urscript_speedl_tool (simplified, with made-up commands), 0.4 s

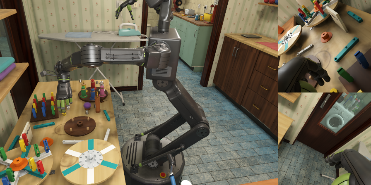R -94 231 1549, 0 100 0, -100 0 6, 96, tips 15 -12 123, 21 106 124, 4 106 125, -13 107 122, -28 104 102. L -377 612 889, 0 100 -1, -22 1 97, 31, tips 15 -24 124, 24 -69 126, 6 -71 125, -10 -41 66, -22 -39 60. Base. Camera 1437, 3 49 87, 100 -5 0

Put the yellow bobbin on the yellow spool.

right: speedl(in_tool([0.000, -0.001, 0.000, 0.00, 0.00, 0.00]), a=5)
right: rq_move(0)
right: set_thumb([0.000, 0.000, 0.000])
right: set_index([0.000, 0.000, 0.000])
right: set_middle([0.000, 0.000, 0.000])
right: set_ring([0.000, 0.000, 0.000])
right: set_little([0.000, 0.000, 0.000])
left: speedl(in_tool([0.000, -0.002, 0.013, 0.00, 0.00, 0.00]), a=5)
left: rq_move(172)
left: set_thumb([0.000, 0.000, 0.000])
left: set_index([0.000, 0.000, 0.000])
left: set_middle([0.000, 0.000, 0.000])
left: set_ring([0.000, 0.000, 0.000])
left: set_little([0.000, 0.000, 0.000])
set_base([0.000, 0.000, 0.000])
